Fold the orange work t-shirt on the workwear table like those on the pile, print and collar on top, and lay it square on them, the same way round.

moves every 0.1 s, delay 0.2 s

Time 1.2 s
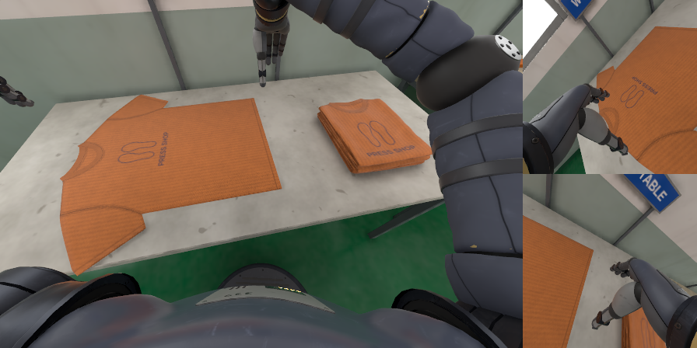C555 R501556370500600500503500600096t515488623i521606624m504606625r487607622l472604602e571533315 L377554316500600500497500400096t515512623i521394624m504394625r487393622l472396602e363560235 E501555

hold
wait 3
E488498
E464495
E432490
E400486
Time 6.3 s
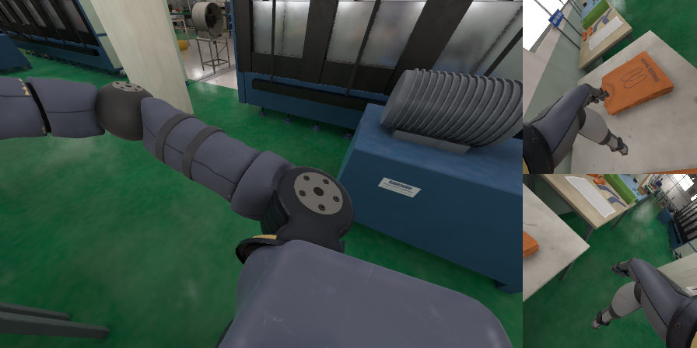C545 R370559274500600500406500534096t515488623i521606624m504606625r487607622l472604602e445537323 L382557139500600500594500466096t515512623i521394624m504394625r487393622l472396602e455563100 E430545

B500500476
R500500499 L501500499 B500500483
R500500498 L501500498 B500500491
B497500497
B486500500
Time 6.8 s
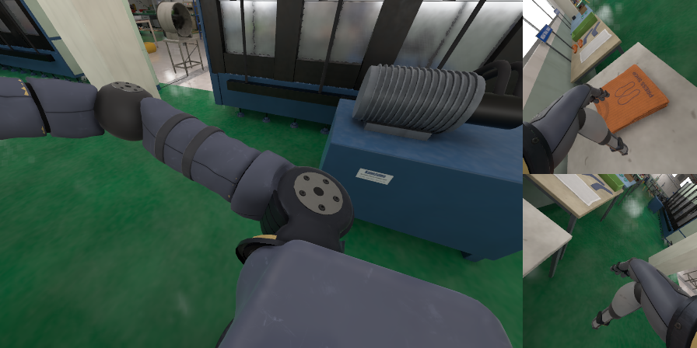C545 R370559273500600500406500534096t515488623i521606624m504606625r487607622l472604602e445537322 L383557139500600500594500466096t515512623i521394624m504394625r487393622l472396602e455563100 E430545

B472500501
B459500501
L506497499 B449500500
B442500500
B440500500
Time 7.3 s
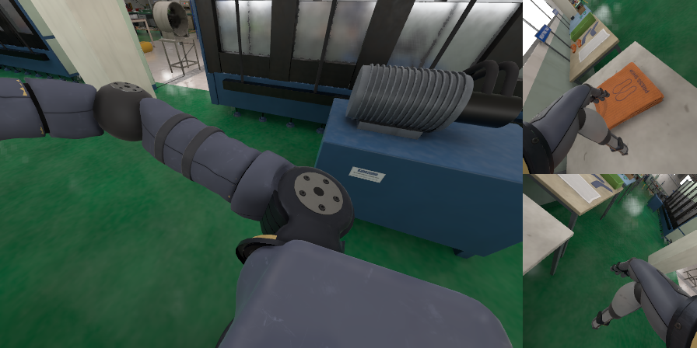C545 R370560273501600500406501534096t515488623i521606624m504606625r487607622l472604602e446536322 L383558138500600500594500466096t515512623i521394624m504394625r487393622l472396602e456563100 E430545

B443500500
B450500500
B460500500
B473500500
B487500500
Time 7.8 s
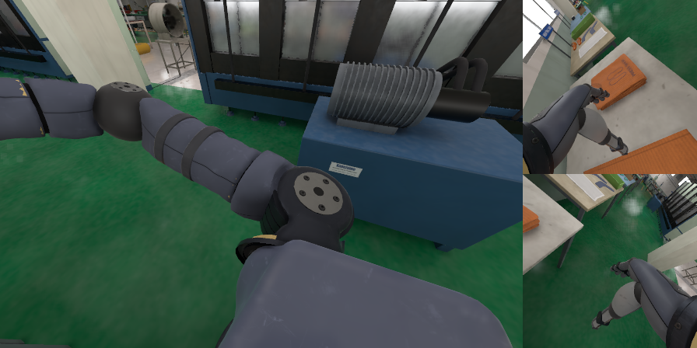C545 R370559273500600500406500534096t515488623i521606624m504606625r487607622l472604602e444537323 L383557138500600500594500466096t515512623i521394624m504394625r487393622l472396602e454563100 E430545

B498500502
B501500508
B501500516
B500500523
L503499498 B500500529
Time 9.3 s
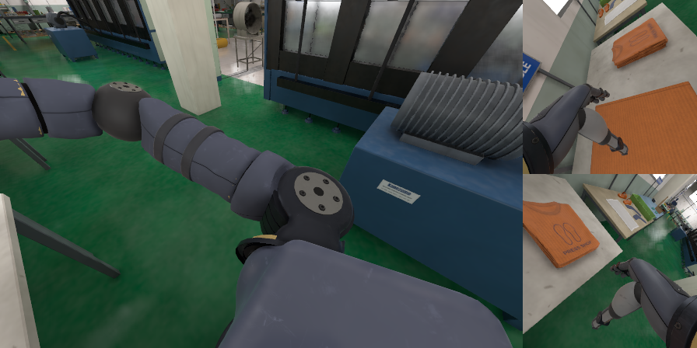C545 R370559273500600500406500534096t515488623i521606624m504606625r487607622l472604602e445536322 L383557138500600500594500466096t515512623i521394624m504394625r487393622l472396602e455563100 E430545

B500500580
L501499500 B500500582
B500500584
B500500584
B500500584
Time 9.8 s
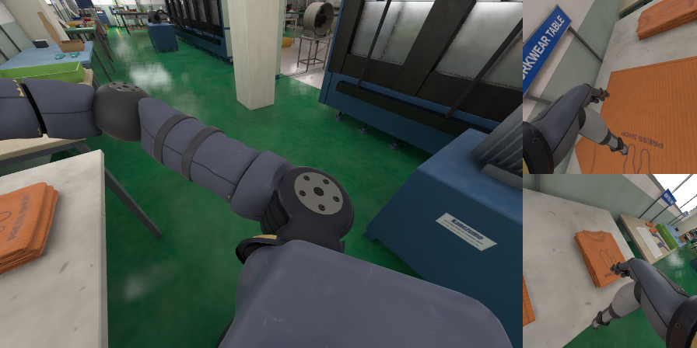C545 R370560273500600500406500534096t515488623i521606624m504606625r487607622l472604602e445536322 L383557138500600500594500466096t515512623i521394624m504394625r487393622l472396602e455563100 E430545

L500500500 B500500584
B500500584
B500500583
B500500580
B500500577
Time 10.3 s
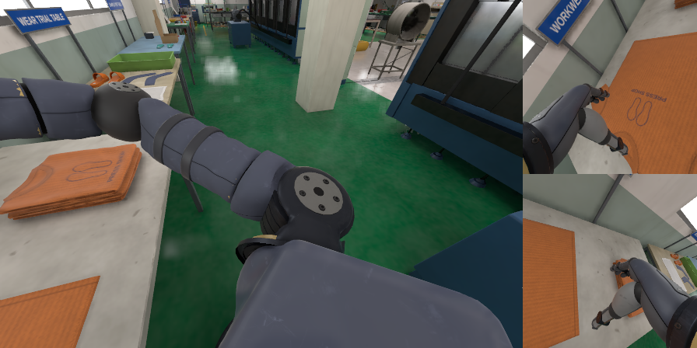C545 R370559273500600500406500534096t515488623i521606624m504606625r487607622l472604602e445536322 L383557138500600500594500466096t515512623i521394624m504394625r487393622l472396602e455563100 E430545

B500500574
B500500571
B500500567
B500500562
B500500557
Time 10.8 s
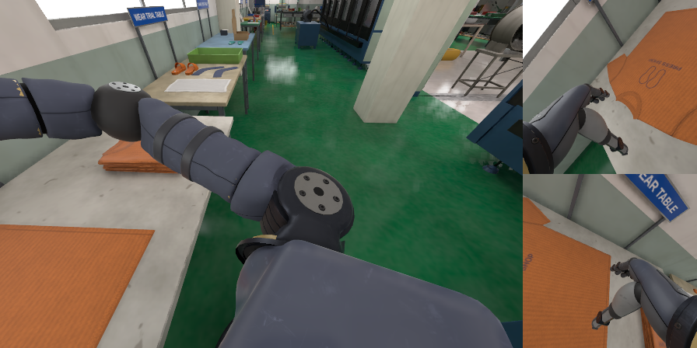C545 R370559273500600500406500534096t515488623i521606624m504606625r487607622l472604602e445536322 L383557138500600500594500466096t515512623i521394624m504394625r487393622l472396602e455563100 E430545

B500500551
B500500546
L500500501 B500500540
R500500502 B500500534
L500499501 B500500527
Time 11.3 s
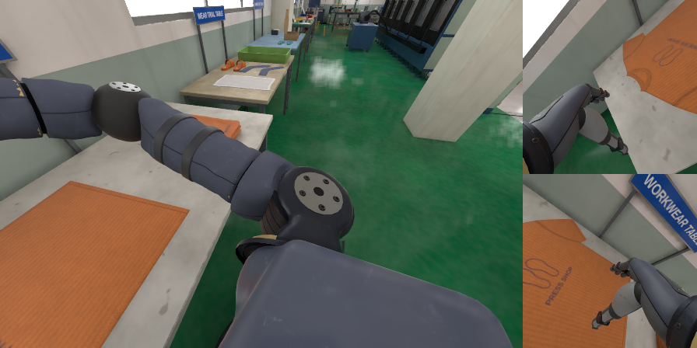C545 R370559273500600500406500534096t515488623i521606624m504606625r487607622l472604602e445536322 L383557138500600500594500466096t515512623i521394624m504394625r487393622l472396602e455563100 E430545

L500499502 B500500520
R501500501 B500500513
L499500502 B500500507
hold
R500500501
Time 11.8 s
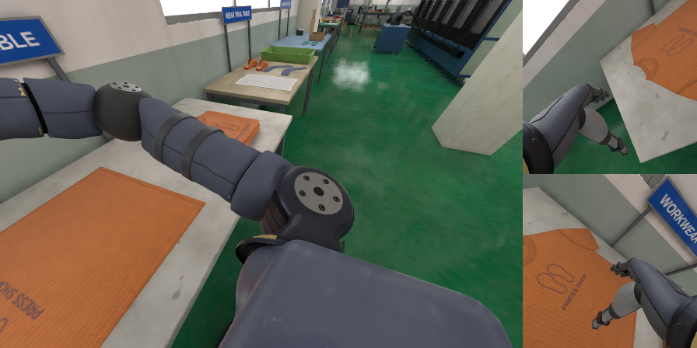C545 R370559273500600500406500534096t515488623i521606624m504606625r487607622l472604602e445536322 L383557138500600500594500466096t515512623i521394624m504394625r487393622l472396602e455563100 E430545

hold
hold
hold
E509501
E530504
E561509
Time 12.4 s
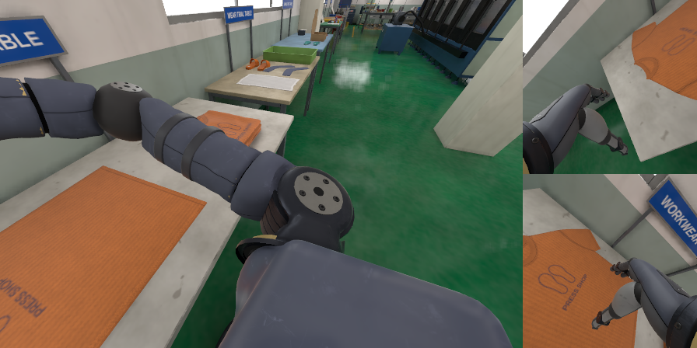C545 R370559273500600500406500534096t515488623i521606624m504606625r487607622l472604602e445536322 L383557139500600500594500466096t515512623i521394624m504394625r487393622l472396602e455563100 E430545

E594514
E622518
E642520
E650521
E646521
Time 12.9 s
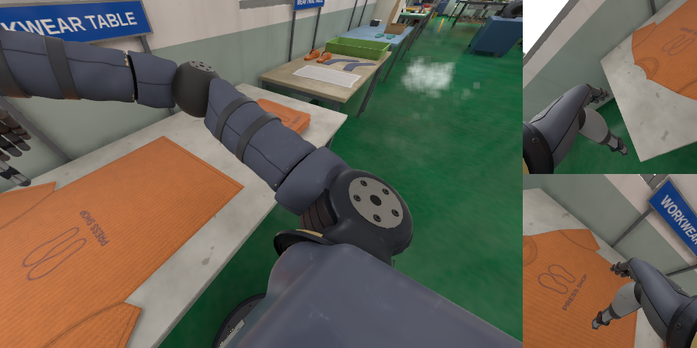C548 R393558316500600500424500564096t515488623i521606624m504606625r487607622l472604602e480535336 L359556185500600500576500436096t515512623i521394624m504394625r487393622l472396602e413562124 E450548

E630519
E604515
E570510
hold
hold
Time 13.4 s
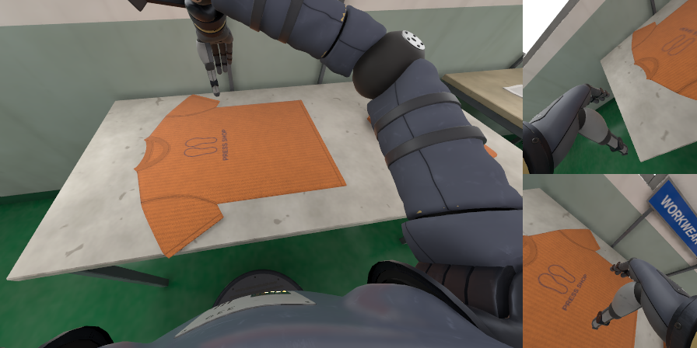C554 R479556368500600500487500599096t515488623i521606624m504606625r487607622l472604602e557533324 L366554295500600500513500401096t515512623i521394624m504394625r487393622l472396602e364560213 E493554

hold
hold
hold
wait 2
R513502496t500508501i500492501m500492500r500492500l500494503 L509503506t500492501i500508501m500508500r500509500l500506503
R527505491t500512501i500488501m500488500r500488500l500491505 L518507512t500489501i500512501m500512500r500512500l500509505
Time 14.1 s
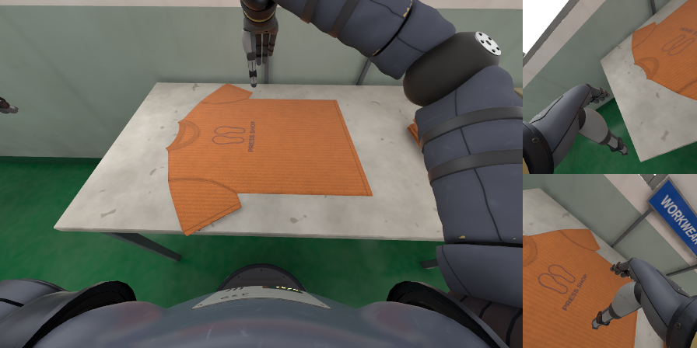C555 R497556370500600500500500600096t515488623i521606624m504606625r487607622l472604602e569533316 L375554312500600500500500400096t515512623i521394624m504394625r487393622l472396602e363560232 E500555

R537507489t500507501i500493501m500488500r500488500 L524509516t500493501i500507501m500512500r500512500
R540508489t500505500i500496500m500495500r500495500l501495502 L526510517t500495500i500504500m500505500r500505500l501505502
R541509488t500504500m500501500r500497500 L526513518t500496500m500501500r500503500
R542510487t500514501i500493500m500499500r500499500 L526514519t500486501i500507500m500501500r500501500
R543512486t500503500i500499500 L527516519t500497500i500501500
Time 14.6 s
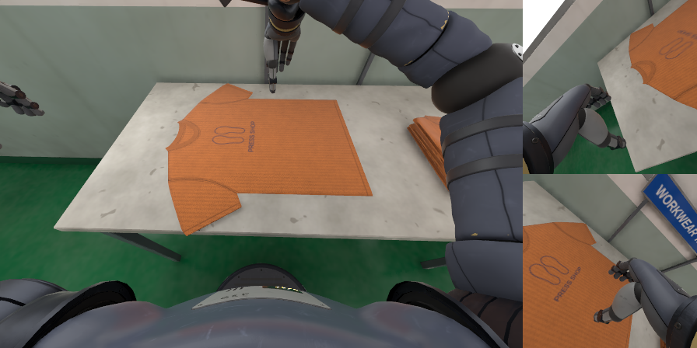C555 R511559366500600500500500600082t515498624i521595626m504594625r488594622l472595607e583536314 L384558319500600500500500400082t515502624i521405626m504406625r488406622l472405607e362557234 E500555

R545514486t500511500i500495500m500494500 L529517520t500488500i500506500m500505500
R545516486499501500500t500494499i500502500m500499500l500498501 L529518520500501500500t500505499i500498500m500501500l500502501
R544517487 L529519520
R542518487l500499501 L527521519l500501501
R540519487t500497500l500501500 L526523518l500499500
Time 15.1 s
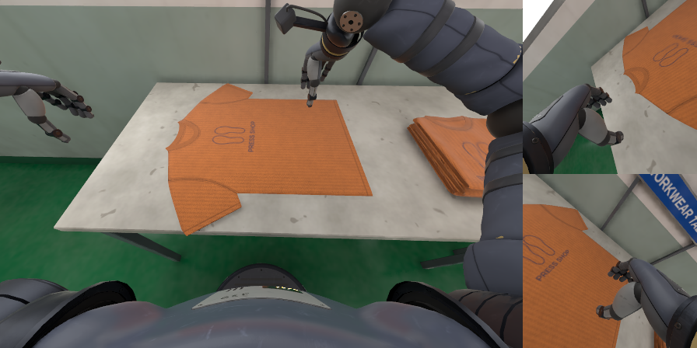C555 R535566358500600500501500600066t515509625i521590626m504591625r488593622l473594607e606543303 L399567329500600499499499400066t515491625i521411626m504409625r488407622l473406607e363551241 E500555

R538521488 L524523517
R536523489 L523523516e504486518
R533525490l500501500 L521525515l500499500e504484516
R531526490 L519526514e505485517
R528526491500501500500 L517526512501501500500e506488517
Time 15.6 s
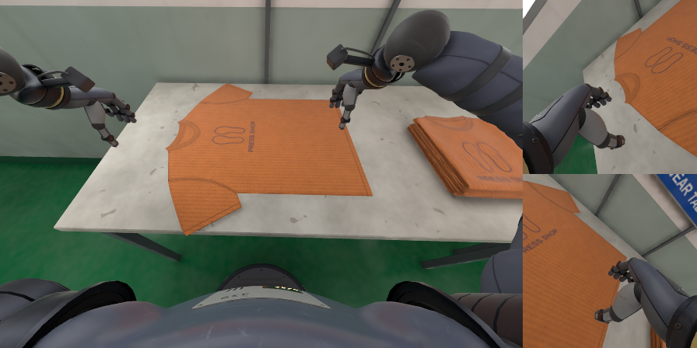C555 R556577352500600500501500600076t515501624i521592626m504592625r488593622l473593608e624550287 L413579339500600499499499400075t515498624i521408626m504408625r488407622l473407608e364543251 E500555

R524527493 L516526511e506489517
R520528494 L514527509e507488517
R518528495 L511527508e508487517
R515528495 L509526507e507492516
R512527496 L508526505e507493515
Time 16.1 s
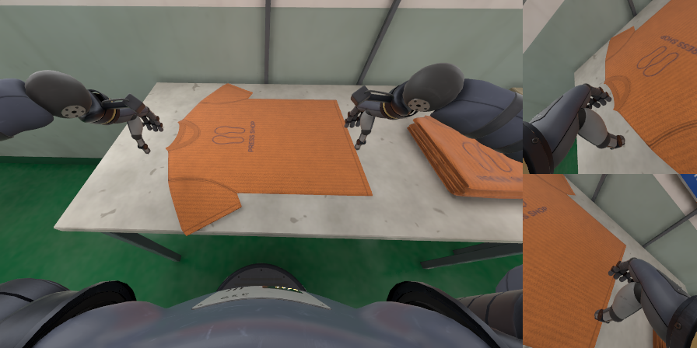C555 R570592347500600500502500600076t515501624i521592626m504592625r488593622l473593608e633555272 L422594346500600500498500400076t515498624i521408626m504408625r488407622l473407608e368536261 E500555

R509526497 L506525504e508493515
R507526497 L504523503e507494513
R505525498500501500500 L502522502e507494512
R504523499 L501521501e506497511
R502521499 L501519501e506499511
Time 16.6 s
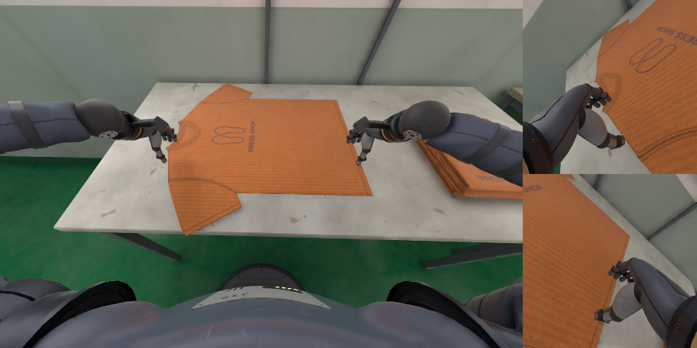C555 R577607345500600500502500600076t515501624i521592626m504592625r488593622l473593608e635558264 L426608349500600500498500400076t515498624i521408626m504408625r488407622l473407608e372531270 E500555

R501517500 L501516501e506497510
R500510500 L501509500500501500500e504498506
Le501499501
hold
hold
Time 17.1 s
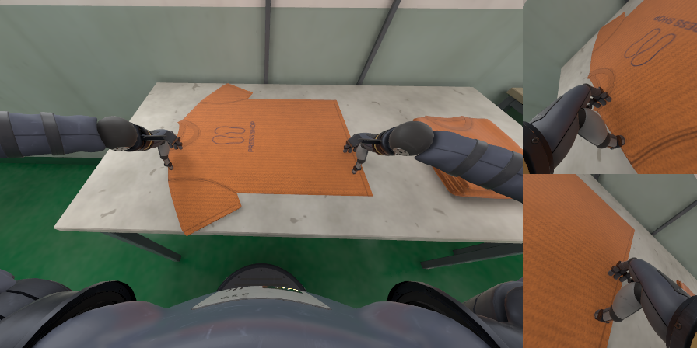C555 R578617345500600500503500600076t515501624i521592626m504592625r488593622l473593608e635560264 L427617349500600500497500400076t515498624i521408626m504408625r488407622l473407608e375530275 E500555

hold
hold
R500502500 L499502500
R500506501 L499505501
R500510501 L499506501500499500500
R501510500 L500505501
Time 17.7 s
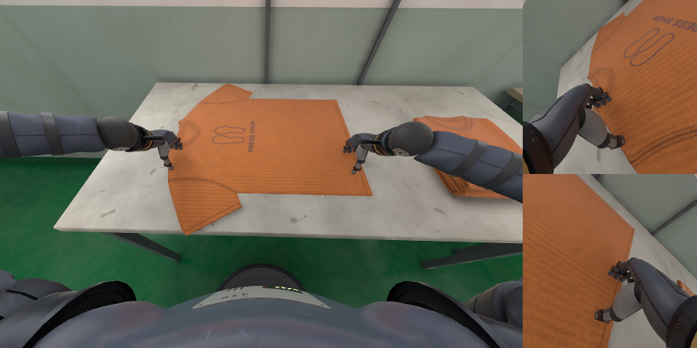C555 R578617345500600500503500600076t515501624i521592626m504592625r488593622l473593608e635560264 L427617349500600500497500400076t515498624i521408626m504408625r488407622l473407608e375530275 E500555

R501509500 L500505500
R500507500 L500504499
R499505500
R500505499 L500501500
R500504499
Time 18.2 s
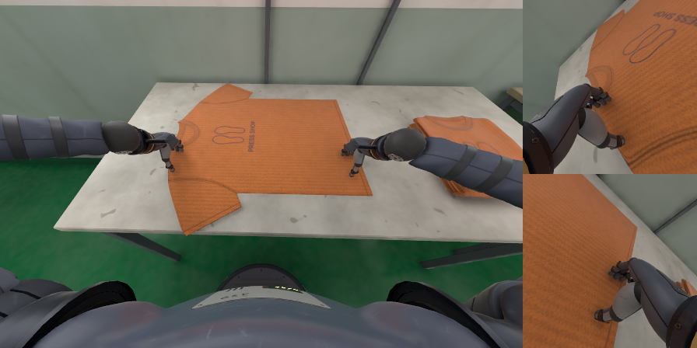C555 R578621345500600500503500600076t515501624i521592626m504592625r488593622l473593608e635562264 L427620349500600500498500400076t515498624i521408626m504408625r488407622l473407608e375531276 E500555

L500502501
R500503500t501501500i500500499 L500502501
L500502500
hold
hold
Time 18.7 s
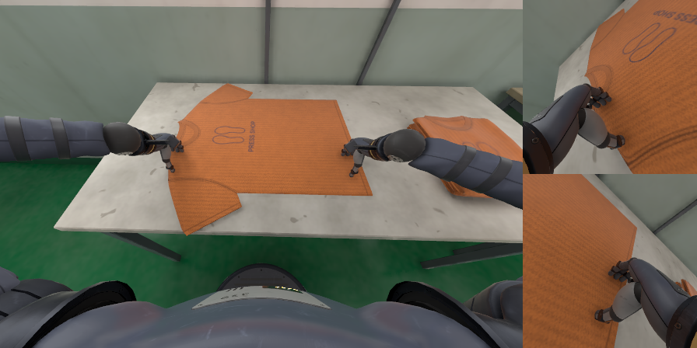C555 R578621345500600501503499600076t515501624i521592625m504592625r488593622l473593608e635562264 L427620349500600500498500400076t515498624i521408626m504408625r488407622l473407608e376531277 E500555

hold
Ri500500501
Rt501502500m500501501 L501501501
L501503501
L500505501
hold
Rt501501501 L500503500
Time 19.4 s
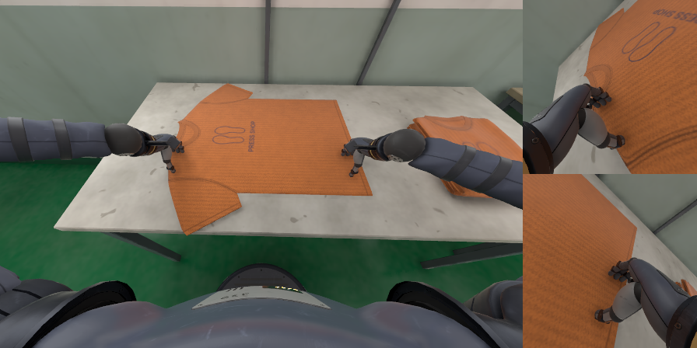C555 R578621345500600501503499600076t515501624i521592626m504592625r488593622l473593608e635562264 L427621350500600500498500400075t515498624i521408626m504408625r488407622l473407608e376532277 E500555

R500504500m501501501 L500504500m500499500
Li500500499
Ri500500499
R500504500499500500500t500502500m500499500r500495500l500497501 Lt500500501m500498501
Rt500507500i500497500m500498499
Rt500511500i500495501m500496500r500495500l500497501
Rt500509500i500496501r500497500
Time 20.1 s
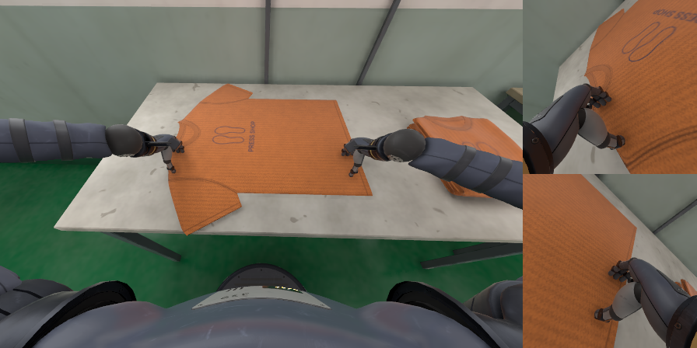C555 R578621345500600501503499600075t515502625i521592625m504592626r488592622l473592608e635562264 L427621350500600501498501400076t515499624i521408625m504409625r488407622l473407608e376532277 E500555

Rt500506500i500498500l499500500 Li500500501
Rt500503500r500498500l499499499 Lm500497501
Rt500502500r500498500 Lt500501499
Rt500511500i500495500m500494500r500498500l500500499 Lt500498499i500504500m500504500r500505500l500505501
Rt501524498i500488500m500490499l499502499 L500503500t500497500m500505500
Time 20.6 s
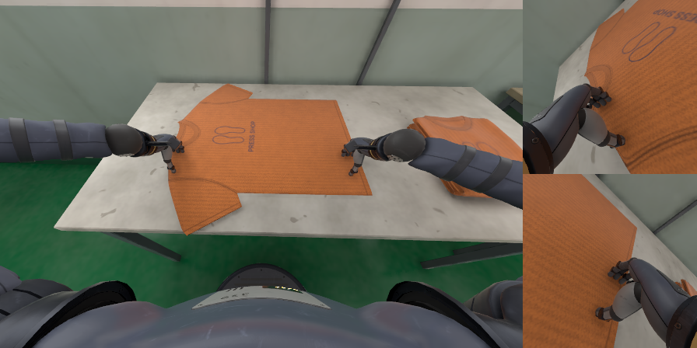C555 R578621345500600501503499600070t515505625i521589625m504591625r488586622l473586610e635562265 L427621350500600501498501400075t515498625i521408626m504409625r488407622l473407608e376532277 E500555

Rt502538494i500481499m500487499r500498500l499502498 Lt500495500r500505500l500505501
Rt503538492i500481498m500486499r500495500l499500498 Lt500494500i500504500m500505500r500505500l499501499
R500503500t503532490i500480496m500484498r500489500l500492498 Li500505500m500505500r500505500l499498499
R500503499t502518493i499481496m500484498r500486500l500487499 L500504499t500495500r500505500l499497498
Rt501510496i499485496m500485498r500487500l500487500 Lt500494500i500505500m500505500r500505500l499497498
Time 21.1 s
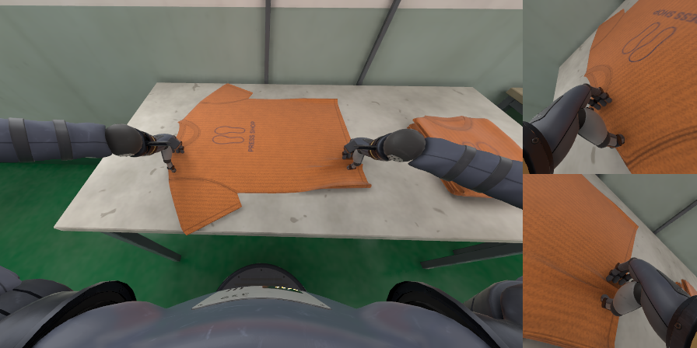C555 R578621345500600501503499600024t516537620i521574625m504579624r488583622l473583610e635562264 L427621350500600501498501400070t515496624i521411625m504411625r488413622l474417611e376532277 E500555

R500502499t501507497i500488497m500488498r500489500l500490500 L499503498i500505500r500505500l499497498
R500503499t501509496i500487496m500492499r500492500l500493500 Lt500494500i500505500m500505500r500505500l499492498
Rt501510496i500486496m500493499r500494500l500495500 Lt500494500i500505500m500505500r500505500
R500504499t501511495i499485495r500496500l500496500 Lt500494500i500505500m500505500r500505500
Rt501512494i499484495m501492498r500496500l500496500 L500504500t500494500i500505500m500505500r500505500
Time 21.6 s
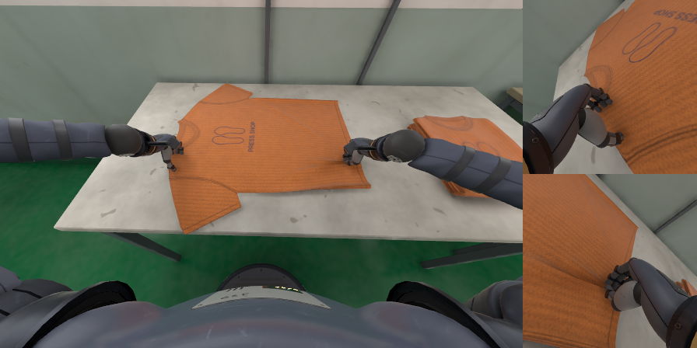C555 R578622345500600501503499600000t518549617i521562623m504562623r488564622l473566609e635562264 L427621350500600501498501400062t515492624i521416625m504414625r488421622l473416611e375532277 E500555

Rt501513494i499483495 Li500505500m500505500r500505500
R500504500i500483494m501492497r500497500l500498500 Lt500494500i500505500m500505500r500505500
Rt501515493i500482494m500491497l500498500 Li500505500m500505500r500505500
Rt501516492r500498500l500498500 Li500505500m500505500r500505500
Rl500498500 L499503499t500495500i500505500m500505500r500505500
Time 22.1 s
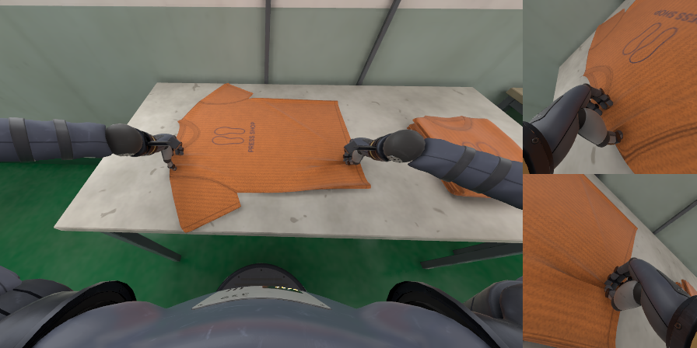C555 R578622346500600501503499600000t518549618i520561625m504560624r488558622l472560609e635562264 L427621350500600501498501400054t515489624i521420626m504419625r488429622l472410609e376532277 E500555

Rt501517492i499481493m501491497r500498500l500498500 Lt500495500i500506500m500505500r500505500
R499504499i499480493r500498500l500498500 L500504499t500495500i500506500m500505500r500505500
Rt501518491r500498500l500498500 L499504499t500495500i500506500m500505500r500505500
R499504500i499479492m500494498r500498500l500498500 Lt500495500i500507500m500505500r500505500
Rt502519489i499478491m500493497r500498500l500498500 Lt500495500i500507500m500506500r500505500
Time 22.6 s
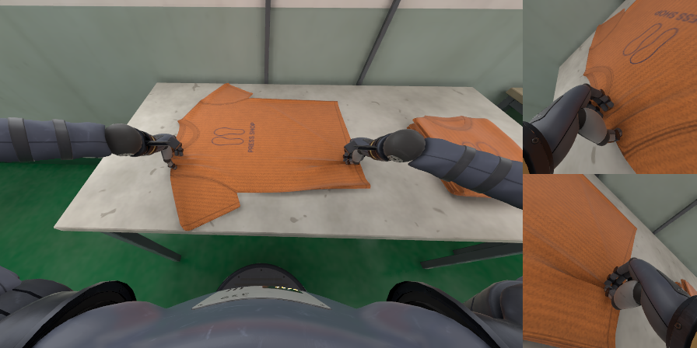C555 R578621345500600501503499600000t518550619i521562625m504554623r488555622l472557609e635562264 L427621350500600501498501400045t515485624i521424626m504424625r488437622l472410609e376532277 E500555

Rr500498500 Lt500495500i500508499m500506500r500505500
R500503500l500499500 Lt500495500i500509499m500506500r500505500
Lt500494499i500509499m500506499r500505500
Rt502520489 L500504499t500494500m500506500r500506500
Ri499477491l500499500 Lt500494500i500506500m500506500r500506500
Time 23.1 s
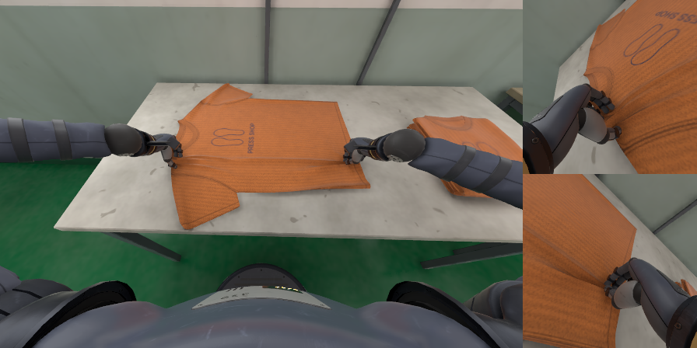C555 R578621345500600501503499600000t518550619i520561626m504552623r488552622l472555609e635562264 L426621350500600501498501400035t515481625i521431626m504431626r488445622l472410609e375532277 E500555

Rr500499500 Lt500494500i500506500m500506500r500505499
Rm501495498 Lt500493499i500507499m500507499
L500504499t500493499i500508499m500507499
R502503499 Lt499493499i500507499m500506499r500501500
R502504500m500497499l501499500 Li500506500m500506500
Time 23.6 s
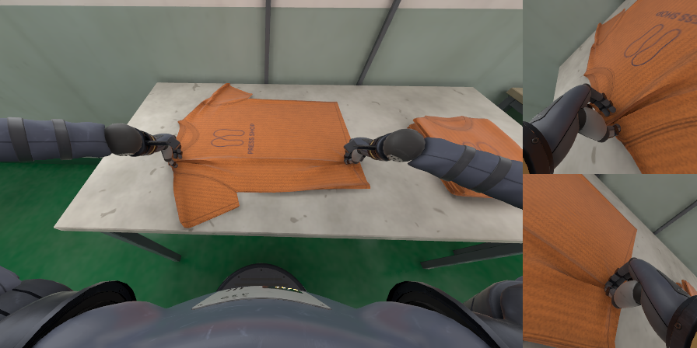C555 R578621345500600501503499600000t518552618i517561626m504550622r488552622l472554609e635562264 L427621350500600501498501400023t516476625i521439626m504438626r488452621l472410609e376532277 E500555

Ri503477491 Lt500495500i500506500m500505500
Rr500499500 Lt500495500i500507499m500506500
R502505500 Lt500495500i500508498m500507499
Rt502518490 Lt500493499i500507498m500502499
Ri504477491 Lt500492499
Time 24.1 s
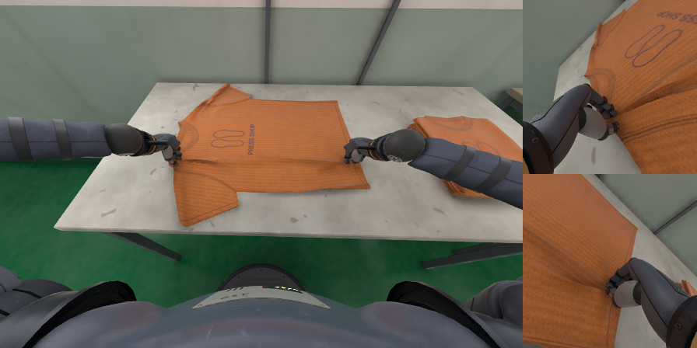C555 R578621345500600501502499600000t517552618i515561626m504547622r488551622l473553609e635562264 L427621350500600501498501400011t515471625i521446626m504445626r488453622l472410609e376532277 E500555

R502504500 Lt500492498m501504499
Rm500498499l500499500 Lt502478493i498509496m501508497l500501500
Rt502518489i504476490r500499500 Lt504466485i497517492m501512495
R502505500 Lt504464482i498519490m501512494l500502501
Ri501475490 Lt504464482l500503501
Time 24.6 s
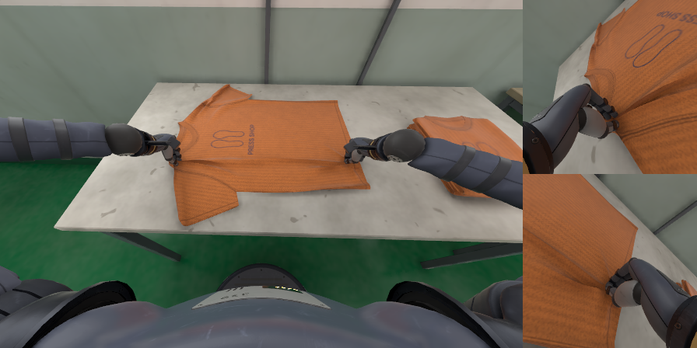C555 R578621345500600501502499600000t517553619i515561626m504547621r488550622l473552609e635562265 L427621350500600501498501400003t515467625i521451625m504447626r488453621l472410609e376532277 E500555

R498503500t502514492i493482493m500499500l500499500 L499504499l500502501
R499501500t503510495i496491496 L498504499i498520490m500511494
R500500500i499489495m501498500 L500500500500500500500l500499500
Rt505511493i499488494m501497499r500499500 Lt504464482i498521490m501512494
Rl500499500 Ll501499500
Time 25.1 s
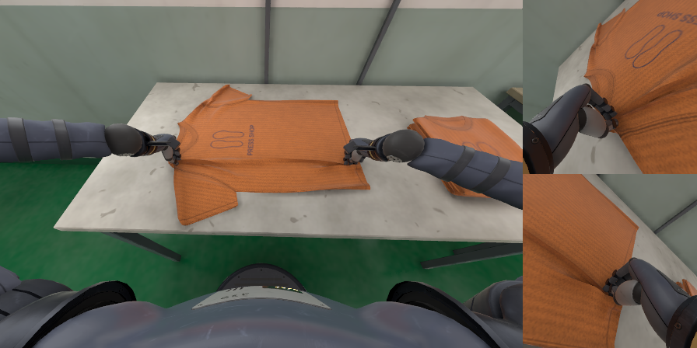C555 R578622345500600500503500600000t513560615i521548623m504546621r488549622l473551609e635562265 L427621350500600501497501400001t515465624i521450625m504449625r488454621l472413610e376532277 E500555

Ri497489495
Lt505463482i497522489
hold
Lm503512495
hold
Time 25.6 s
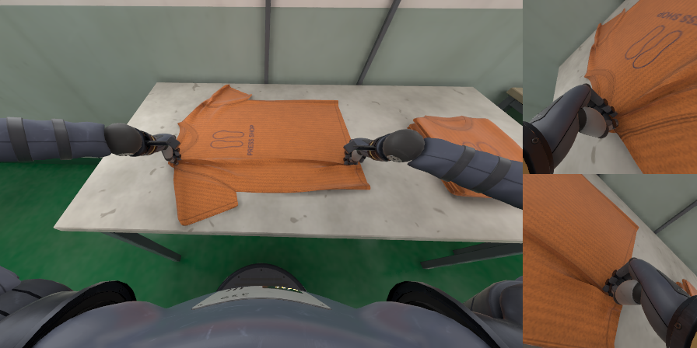C555 R578622345500600500503500600000t514561615i521547622m504545620r488548622l472550609e635562264 L427621349500600501497501400000t515466624i521451625m502450625r488455620l473413610e376532277 E500555

R500498501 L500499501t504462481
R500494503 L500496502m501512493e503494502
R500490504 L500492504e505488502
R500488504 L500488505e507484502
R500487505 L500487505
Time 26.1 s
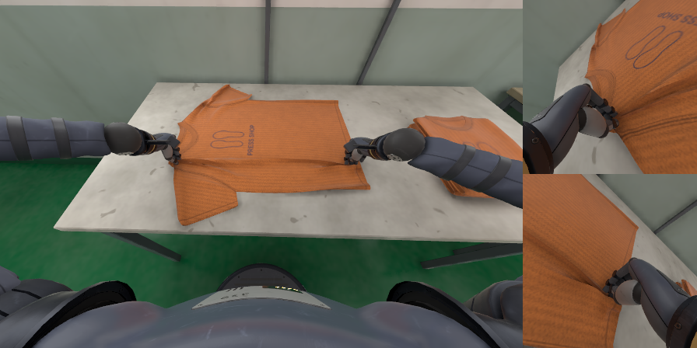C555 R578621345500600500503500600000t513561615i520547622m504545620r488548622l472550609e635562265 L427620350500600500497500400000t516466625i522451625m504451626r488454621l473413610e376531277 E500555

R500486506 L500486505m502511494
R500485506 L500486505
R500485506t504504498i500494497m500501502r500503500l500503500 L500485506
R501485505t503496503i501499499m500504503 L500486506
R501486505t501488507i501503500m499506503r500502500 L500487505
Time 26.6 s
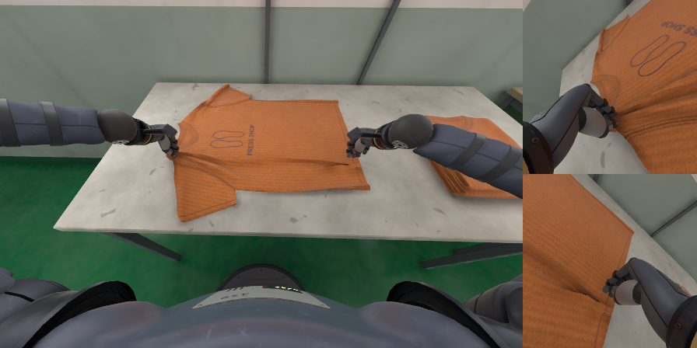C555 R578613348500600500503500600000t513561615i520547622m504545620r488548622l472550609e635560266 L427613352500600500497500400000t516466625i522451625m504451626r488454621l473413610e378524277 E500555

R500488504t500482509i501506501m499508503 L500489504
R500490504t499482508 L499491504
R500494503 L499494503499500500500
Rt498481507i501504502 L500497501
R500499500t498481506 L500499500
